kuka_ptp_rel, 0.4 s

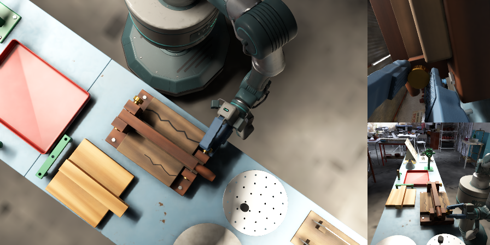R joints 10 50 125 -110 89 116, 477 -316 67, 17 -99 1, 51 8 -86, 28. Torso joints 79. Base. Camera 437 -390 1314, -6 6 -100, 71 71 0

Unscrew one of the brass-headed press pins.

PTP_REL {A1 0.33, A2 0.47, A3 1.04, A4 -0.16, A5 0.63, A6 -35.45}
GRIP(44.5)
